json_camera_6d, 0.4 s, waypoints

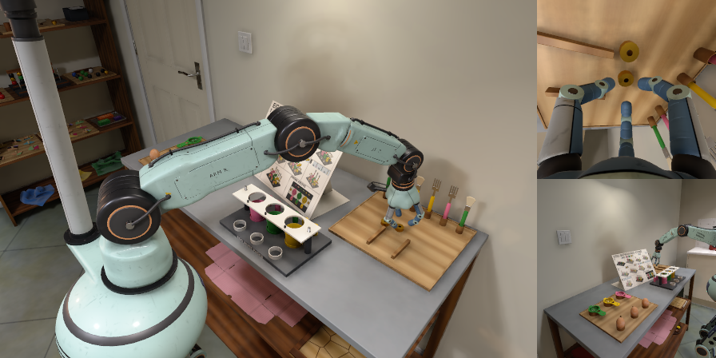R 413 126 1085, 22 74 63, 84 -47 26, 39, tips 0 -27 147, 23 14 147, -24 14 147. Base. Camera 1596, -2 -83 -55
{"arm": {"position": [0.413, 0.126, 1.085], "rotation": [-0.494, -0.477, 0.727, 0.842, -0.470, 0.264], "gripper": 0.039, "thumb": [0.000, -0.027, 0.147], "index": [0.023, 0.014, 0.147], "middle": [-0.024, 0.014, 0.147]}, "base": [0.000, 0.000, 0.000]}

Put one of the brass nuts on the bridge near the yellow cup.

{"arm": {"position": [0.418, 0.126, 1.094], "rotation": [-0.494, -0.477, 0.727, 0.840, -0.479, 0.256], "gripper": 0.039, "thumb": [0.000, -0.027, 0.147], "index": [0.023, 0.014, 0.147], "middle": [-0.024, 0.013, 0.147]}, "base": [0.000, 0.000, 0.000]}
